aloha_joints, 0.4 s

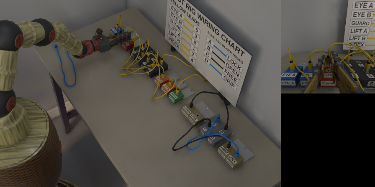R joints -60 38 78 33 44 -58 155, 576 609 92, 91 39 -13, 40 -91 7, 13. Torso joints 307. Base. Camera 378 -916 1502, 11 62 -78, 99 -17 1
[-1.041, 0.660, 1.354, 0.570, 0.770, -1.012, 2.698, 0.10, 0.307, 0.000, 0.000, 0.000]

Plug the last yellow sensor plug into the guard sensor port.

[-1.039, 0.703, 1.344, 0.545, 0.764, -1.024, 2.718, 0.00, 0.307, 0.000, 0.000, 0.000]
